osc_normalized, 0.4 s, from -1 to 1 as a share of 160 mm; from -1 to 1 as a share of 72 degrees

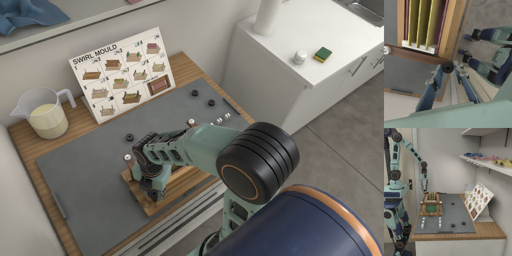R 319 54 166, 0 0 -100, -87 -50 0, 32. Base. Camera -1 221 1052, 42 -39 -82, -60 -80 8

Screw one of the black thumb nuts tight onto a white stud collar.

[-0.003, 0.002, -0.001, 0.002, -0.002, -0.652, 0.99, 0.000, 0.000, 0.000]
